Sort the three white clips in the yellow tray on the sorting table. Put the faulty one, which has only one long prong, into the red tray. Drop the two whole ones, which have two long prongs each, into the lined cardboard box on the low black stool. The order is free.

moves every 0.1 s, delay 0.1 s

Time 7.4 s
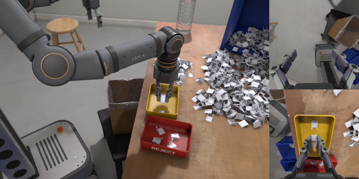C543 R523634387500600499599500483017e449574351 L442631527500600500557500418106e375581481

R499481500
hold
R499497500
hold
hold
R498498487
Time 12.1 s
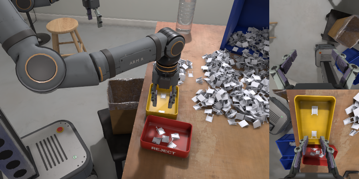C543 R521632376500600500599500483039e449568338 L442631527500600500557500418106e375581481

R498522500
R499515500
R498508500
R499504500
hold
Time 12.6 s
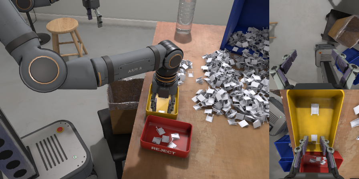C543 R521640375500600501599500483039e447571342 L442631527500600500557500418106e375581481

hold
hold
R499498500500500500476
hold
hold
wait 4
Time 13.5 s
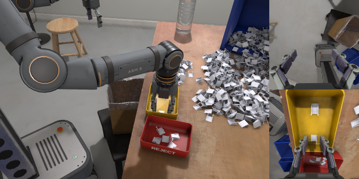C543 R521640375500600501599500483037e447572342 L442631527500600500557500418106e375581481

hold
hold
hold
R498497500
R498486500
R498474500
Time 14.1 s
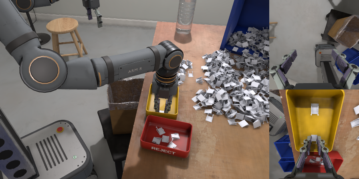C543 R521640375500600501599500483018e447572342 L442631527500600500557500418106e375581481

R499465500
R499465500
R499475501
hold
R499495500
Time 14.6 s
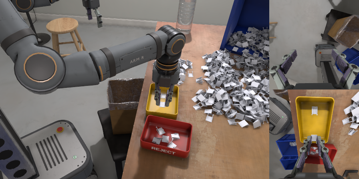C543 R521628375500600501599500483018e449567337 L442631527500600500557500418106e375581481

R499498500
hold
R497499502
R493498513
R488498527
R481498543502500499500
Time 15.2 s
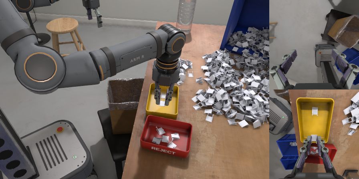C543 R521628376500600501599500483018e449567337 L442631527500600500557500418106e375581481

R477499555504500499500
R473499560507500499500
R473499562508500498500
R473499563509500498500
R473500563510500498500
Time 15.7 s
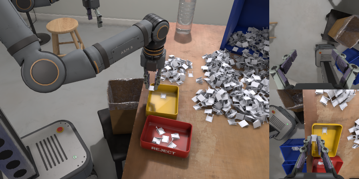C543 R512628398501600507599500483018e444577348 L442631528500600500557500418106e375581481

R473502563511500498500
R473506563511500498500
R474512561511500498500
R475517560511500498500
R476525557511500498500
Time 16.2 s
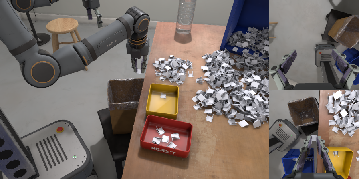C543 R501630425504598521599500483018e433585365 L442631527500600500557500418106e375581481

R477531554512500498500
R479540548511500498500
R481546542511500498500
R485553535510500497500
R487557528510500497500
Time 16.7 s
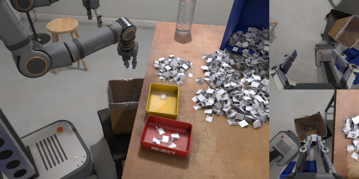C543 R491644447506593536599500483018e421588380 L442631528500600500557500418106e375581481

R490561521510500498500
R493563515509500498500
R496564509
R498562504504501499500
R499552500502501499500
